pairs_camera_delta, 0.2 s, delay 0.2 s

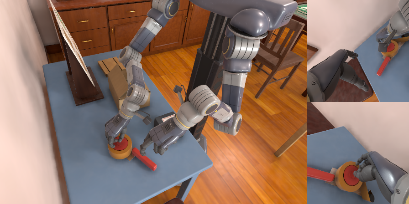R -154 171 851, -7 69 72, -77 43 -48, 8, tips 15 39 124, 21 74 125, 4 50 125, -13 51 121, -27 53 109. L 20 153 677, -6 69 72, 93 -22 29, 96, tips 16 13 123, 24 -106 124, 6 -106 125, -10 -40 66, -21 -39 59. Base. Camera 825, 7 -69 -72

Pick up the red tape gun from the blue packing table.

R: position x=+0 y=+0 z=+0 grip=-2 thumb thumb_x=+0 thumb_y=-1 thumb_z=+0 index index_x=+0 index_y=-8 index_z=+0 middle middle_x=+0 middle_y=+0 middle_z=-1 ring ring_x=+0 ring_y=+0 ring_z=+0 little little_x=+0 little_y=+0 little_z=+0 | L: position x=+0 y=+0 z=+0 thumb thumb_x=+0 thumb_y=+0 thumb_z=+0 index index_x=+0 index_y=+0 index_z=+0 middle middle_x=+0 middle_y=+0 middle_z=+0 ring ring_x=+0 ring_y=+0 ring_z=+0 little little_x=+0 little_y=+0 little_z=-1 | base forward=+0 left=+0 turn_left=+0.0
